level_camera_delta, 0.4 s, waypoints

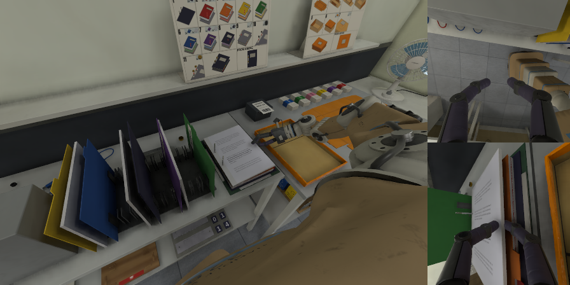R 197 559 535, -81 57 11, 58 79 20, 4, tips 0 -7 143, 0 13 148. L -508 257 -84, 0 100 0, 80 0 60, 30, tips 0 24 146, 0 -23 147. Base. Head -37 46. Camera 604, 0 72 69, 100 0 0

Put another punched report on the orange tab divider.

R512498507506498486516t500490501i500507498 L500500500500500500501i500500500 B500499500 E501500
